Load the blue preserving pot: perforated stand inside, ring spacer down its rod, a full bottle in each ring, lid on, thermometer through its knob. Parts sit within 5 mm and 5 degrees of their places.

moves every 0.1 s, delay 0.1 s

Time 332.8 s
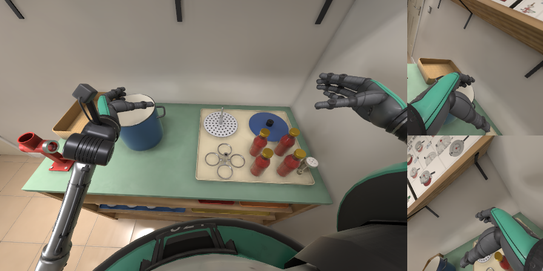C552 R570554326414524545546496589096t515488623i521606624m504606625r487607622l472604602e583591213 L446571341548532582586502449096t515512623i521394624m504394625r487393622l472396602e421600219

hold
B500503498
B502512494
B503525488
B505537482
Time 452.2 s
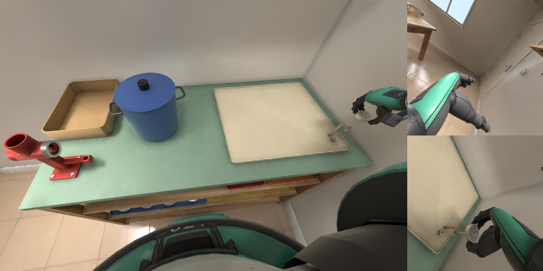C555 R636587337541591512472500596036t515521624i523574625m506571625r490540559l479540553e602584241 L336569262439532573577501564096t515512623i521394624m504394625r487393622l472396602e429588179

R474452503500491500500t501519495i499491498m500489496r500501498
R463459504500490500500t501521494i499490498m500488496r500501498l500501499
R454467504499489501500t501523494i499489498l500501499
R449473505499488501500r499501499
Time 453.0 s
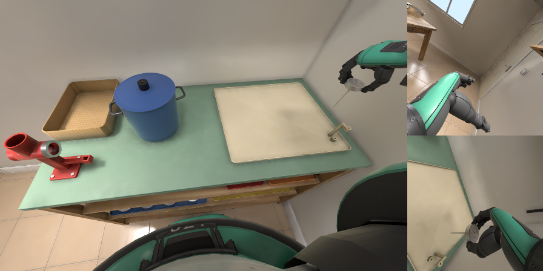C555 R600562340536590523445501583036t515521624i524574625m506570625r490542556l478542551e609575252 L336569262439532573577501564096t515512623i521394624m504394625r487393622l472396602e429588179

R441489506500488501500
R441490506500488501500
R441491506500488501500e502486524
R441492507500487501500
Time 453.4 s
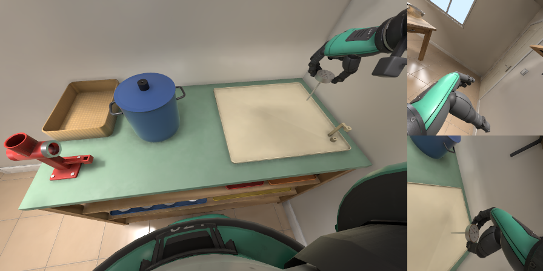C555 R577558342532591528432501573036t515521624i524574625m506570625r490542556l478542551e611569260 L336569262439532573577501564096t515512623i521394624m504394625r487393622l472396602e429588179

R440493507501487501500
R440493507501488501500
R440493506500488501500e488489535
R440493507500488502500e479496539
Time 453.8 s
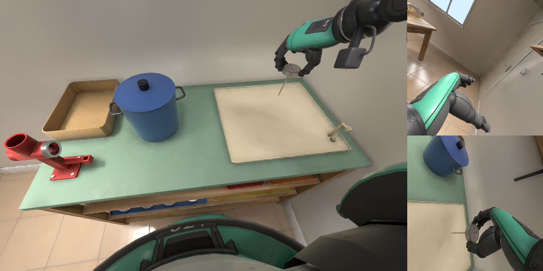C555 R553555345527590533421502561036t515521624i524574625m506570625r490542556l478542551e609562273 L336569262439532573577501564096t515512623i521394624m504394625r487393622l472396602e429588179

R439494507500487502500e471501540
R440494507501487501500e466503539
R440493507501487501500
R439494507501487501500
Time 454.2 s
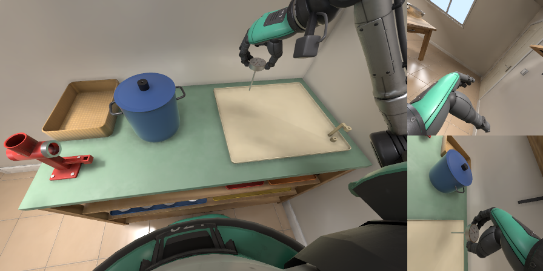C555 R529553347521591537411501546036t515521624i524574625m506570625r490542556l478542551e596562289 L336569262439532573577501564096t515512623i521394624m504394625r487393622l472396602e429588179

R439494507500488501500
R439494507500488501500
R439493507500487501500
R439494507501487501500
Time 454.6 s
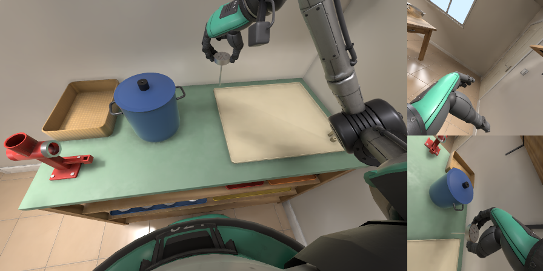C555 R505550350514591539405501531036t515521624i524574625m506570625r490542556l478542551e579560300 L336569262439532573577501564096t515512623i521394624m504394625r487393622l472396602e429588179

R439494507501488501500
R439494506501488501500
R439494506501487501500
R439496507501487501500
